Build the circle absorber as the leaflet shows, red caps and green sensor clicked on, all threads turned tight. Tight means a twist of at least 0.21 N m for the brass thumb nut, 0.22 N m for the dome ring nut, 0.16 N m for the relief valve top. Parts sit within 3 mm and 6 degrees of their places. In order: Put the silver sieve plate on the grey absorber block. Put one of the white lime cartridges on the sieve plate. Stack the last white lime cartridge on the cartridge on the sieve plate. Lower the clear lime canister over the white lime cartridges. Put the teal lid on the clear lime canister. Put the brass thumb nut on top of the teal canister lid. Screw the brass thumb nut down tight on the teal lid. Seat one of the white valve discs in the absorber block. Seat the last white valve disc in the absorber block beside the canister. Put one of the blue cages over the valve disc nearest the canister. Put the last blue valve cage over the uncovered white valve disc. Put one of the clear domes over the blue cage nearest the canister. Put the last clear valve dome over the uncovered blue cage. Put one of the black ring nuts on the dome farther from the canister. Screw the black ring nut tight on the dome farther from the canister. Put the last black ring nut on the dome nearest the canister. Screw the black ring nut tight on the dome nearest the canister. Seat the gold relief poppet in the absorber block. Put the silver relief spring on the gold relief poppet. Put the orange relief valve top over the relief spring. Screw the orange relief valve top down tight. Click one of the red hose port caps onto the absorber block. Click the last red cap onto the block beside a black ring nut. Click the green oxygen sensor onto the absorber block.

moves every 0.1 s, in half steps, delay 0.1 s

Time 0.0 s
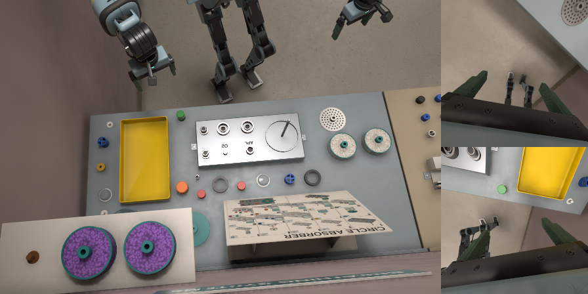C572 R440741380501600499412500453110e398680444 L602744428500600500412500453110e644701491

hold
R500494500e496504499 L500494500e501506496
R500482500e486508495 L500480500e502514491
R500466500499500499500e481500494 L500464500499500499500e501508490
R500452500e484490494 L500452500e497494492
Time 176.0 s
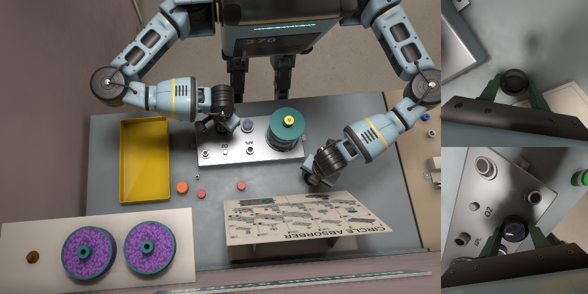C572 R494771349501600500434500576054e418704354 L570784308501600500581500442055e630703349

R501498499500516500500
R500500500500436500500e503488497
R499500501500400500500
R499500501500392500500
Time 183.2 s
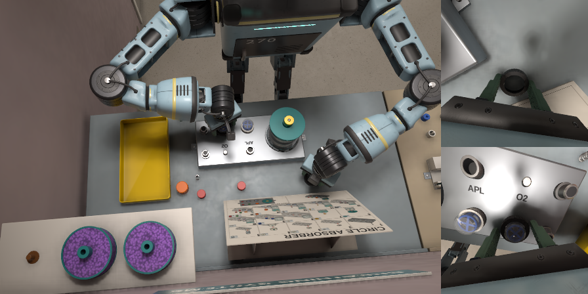C572 R494771349501600500419500441065e419701354 L570784308501600500581500442055e630703349

R500500500500394500500e503486497
R500500500500394500500
R500500500499392501500
R500500500500392500500
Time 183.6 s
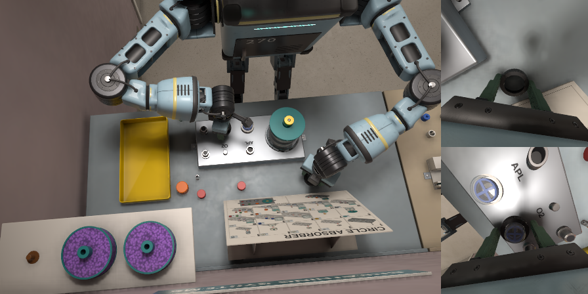C572 R494771349501600500487500401065e419698353 L570784308501600500581500442055e630703349

R500500500500394500500e503486497
R499500499500394500500
R500498500500392500500
R500498500500392500500e504488498
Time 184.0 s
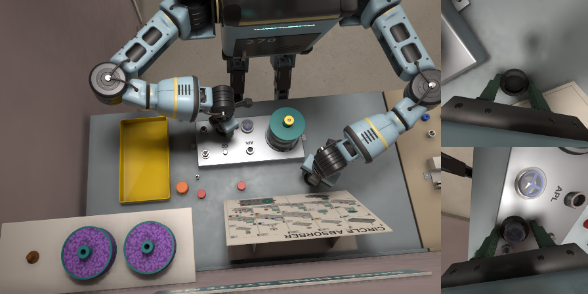C572 R494771349500600500564500423065e420696353 L570784308501600500581500442055e630703349

R500500500500392500500
R500500500500394500500
R500500500500394500500e505486497
R500500500500392500500
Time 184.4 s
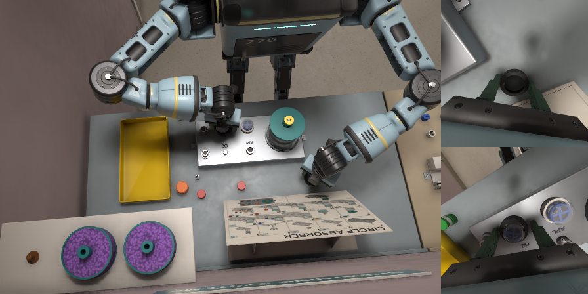C572 R494771349500600500600500494065e420694352 L570784308501600500581500442055e630703349

R500500500500392500500
R500500500500394500500
R499500501500400500500e504488498
R499500501500438500500
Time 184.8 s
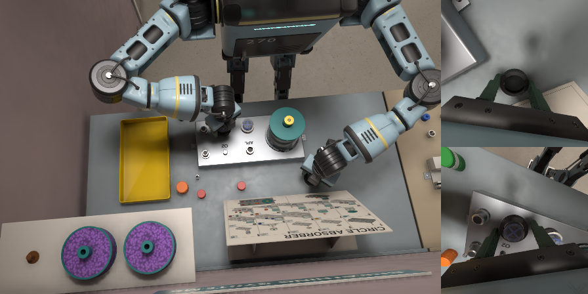C572 R494771349500600500573500568065e421692352 L570784308501600500581500442055e630703349

hold
R500500500500498500500
R500500500500500500500
hold
R500500500500508500483
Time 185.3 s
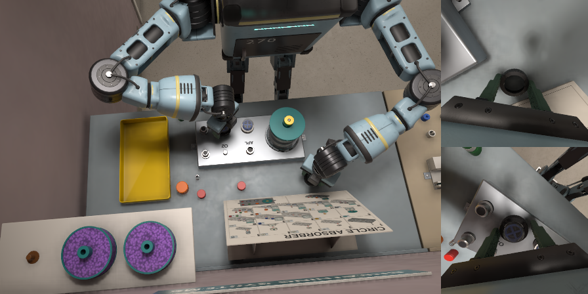C572 R494771349500600500560500580065e421690352 L570784308501600500581500442055e630703349

R500500500500546500500
R500500500500588500500
R501500501500606500500e500510500
R501500501500610500500
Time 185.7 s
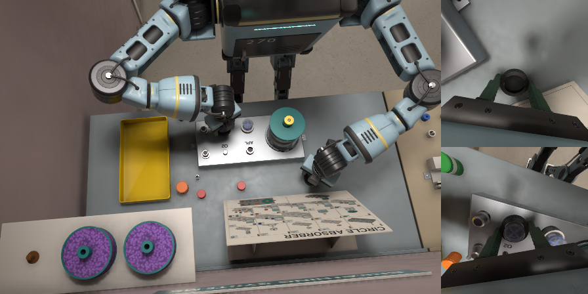C572 R494771349500600500588500547054e421692352 L570784308501600500581500442055e630703349

R501500501499610499493
R501500501499610499504e497508503
R501500501500610500500
R501500501500610500500
